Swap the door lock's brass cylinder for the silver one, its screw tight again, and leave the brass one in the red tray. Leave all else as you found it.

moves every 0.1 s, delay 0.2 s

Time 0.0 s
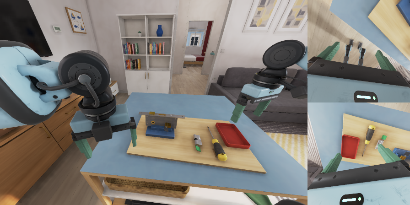C531 R587562326499600500405499470110e634517266 L472567295500600500596500530110e403522261

hold
R500497500 L500497500e501505503
R500489500e499486497 L500489500e501509506
R500480500501500500500e498476495 L500481500501500500500e503506506
R500475499e498472495 L500476499e505501505
R500473499e497470496 L500473499e506496504
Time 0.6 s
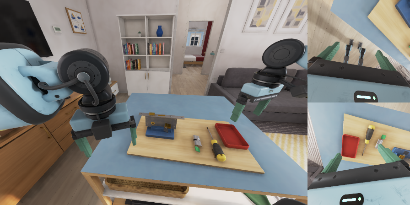C531 R587561327499600501405499470110e634517266 L471566296500600500595500530110e403527263

R500477500e497472497 L500477500e506493502
R500483501e498475498 L500484500e505494501
R500491501499500500500e499478500 L500491500499500500500e504496500
Re499488501 L500498501e503502501
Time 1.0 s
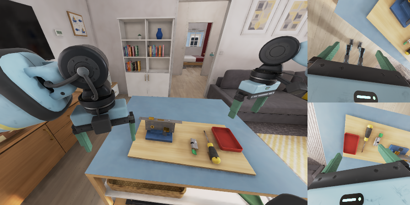C531 R586560330499600501405500470110e632514268 L470566299500600501595500530110e404535267

R500502500 L500502501
L500502500
hold
hold
